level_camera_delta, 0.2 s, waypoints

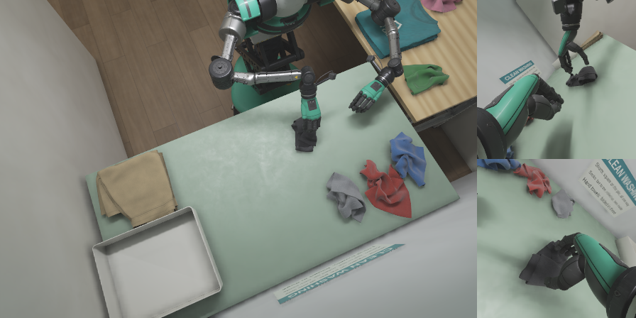R 286 1134 513, 0 100 -1, 28 -1 -96, 66, tips 15 7 124, 21 87 125, 4 87 125, -13 87 122, -28 90 109. L 475 1129 574, -41 82 -39, 60 57 57, 0, tips 13 -43 122, 22 -50 125, 3 -51 125, -12 -50 122, -27 -53 109. Base. Camera 1206, -2 96 29, 100 2 0

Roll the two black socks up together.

R498500506500500500501t500501500i500500500m500500500r500500500l500500500 L500500500t499498500i500501500m500500500r500500500l500500500
